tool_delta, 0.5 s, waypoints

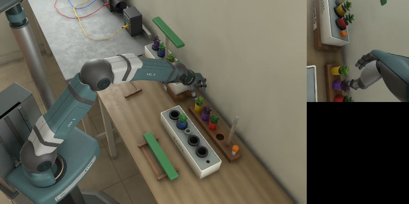R 205 989 899, 34 92 -18, 48 0 88, 48, tips 15 15 125, 21 78 126, 4 79 126. Base. Camera 1154, 0 76 65, 100 0 0

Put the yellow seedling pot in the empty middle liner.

R511519530498496495501t500499500i500500500m500500500 B500500500
